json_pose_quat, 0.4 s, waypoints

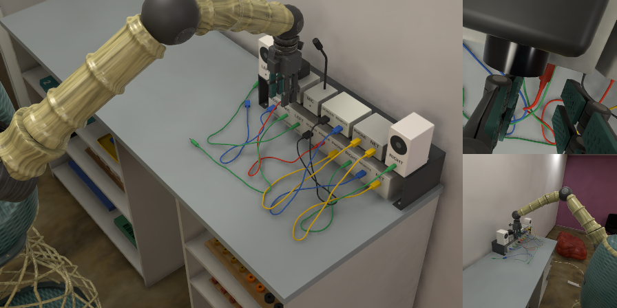R 837 -321 1011, -5 0 -100, -6 -100 0, 40. Base. Camera -214 -1402 2202, 45 57 -68, 76 -65 -4
{"arm": {"position": [0.837, -0.321, 1.011], "rotation": [0.001, 0.999, -0.030, -0.026], "gripper": 0.040}, "base": [0.000, 0.000, 0.000]}

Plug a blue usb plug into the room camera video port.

{"arm": {"position": [0.812, -0.263, 1.037], "rotation": [0.008, 0.995, 0.096, -0.013]}}
